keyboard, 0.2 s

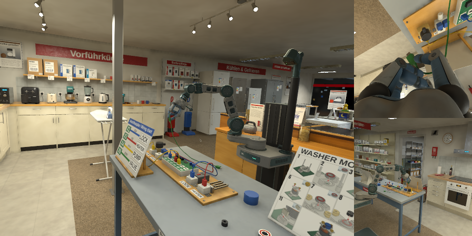R -35 216 1477, -50 83 -24, -53 -51 -67, 0, tips 0 21 129, 17 0 155, 0 -19 96, -17 0 155. Base. Camera 467, 1 15 99, 100 -5 0

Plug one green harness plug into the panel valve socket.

> a12 f14 s44 k9 e7 j3
